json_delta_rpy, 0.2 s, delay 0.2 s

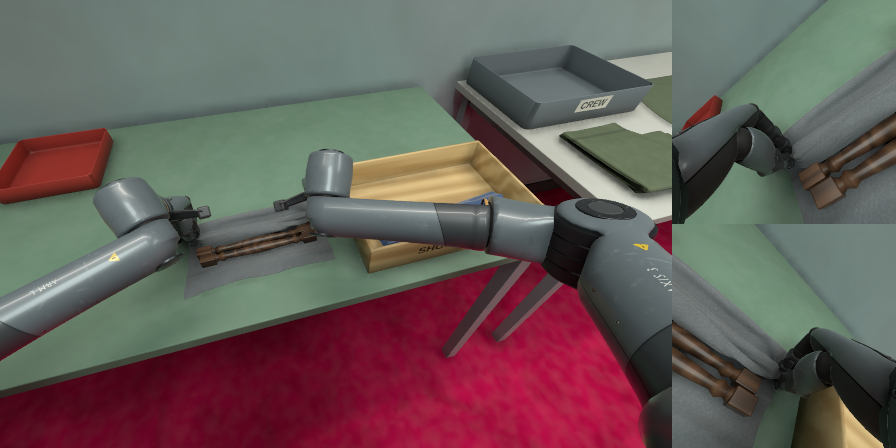R 615 39 21, 3 -9 -100, 96 28 0, 0, tips 15 40 124, 24 53 126, 6 47 124, -13 48 121. L 546 306 22, 0 -1 -100, -96 -28 1, 0, tips 16 -37 125, 24 -51 125, 6 -47 124, -13 -48 121. Base. Head 0 49. Camera 128 0 536, 66 0 -75, 0 -100 0

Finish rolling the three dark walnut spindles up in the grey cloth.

{"right": {"position": {"x": 0.1, "y": 1.1, "z": 0.0}}}
